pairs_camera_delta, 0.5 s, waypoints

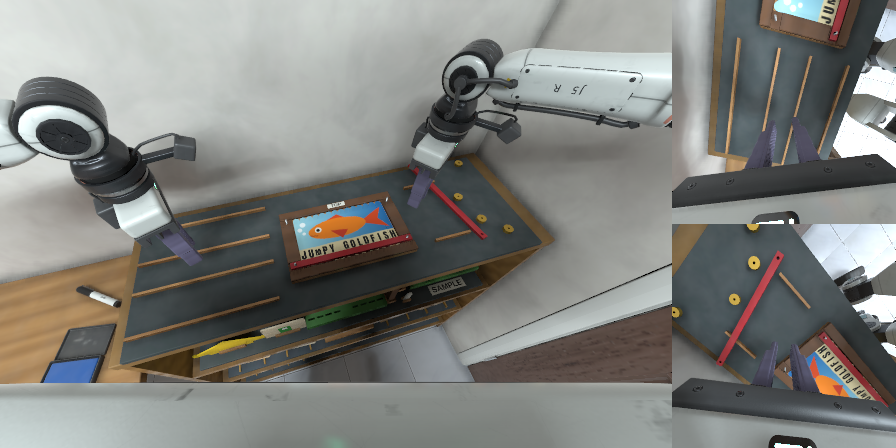R 179 -60 553, -2 57 82, -59 66 -47, 23. L -267 47 459, 0 58 81, 61 65 -46, 30. Base. Head 0 54. Camera 487, 0 -58 -81

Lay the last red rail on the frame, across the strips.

R: position x=+76 y=-32 z=+49 rotation rx=+0.7 ry=+13.3 rz=+20.5 | L: position x=+0 y=+0 z=+0 | base forward=+0 left=+0 turn_left=+0.0 | head pan=-0.2 tilt=-0.1
